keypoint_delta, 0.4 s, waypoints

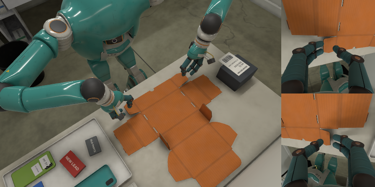R -99 723 357, 29 94 18, -78 34 -52, 23, tips 0 -21 146, 12 20 147, -12 19 147. L 172 728 537, -24 95 -20, -79 -31 -53, 22, tips 0 21 146, 12 -19 147, -12 -19 146. Base. Camera 794, -4 86 51, 100 5 0

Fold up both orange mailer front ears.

R517518518496502501504499506t500500500i500500499m500500500 L492525503490494498489498498t500500500i500500500m500500500
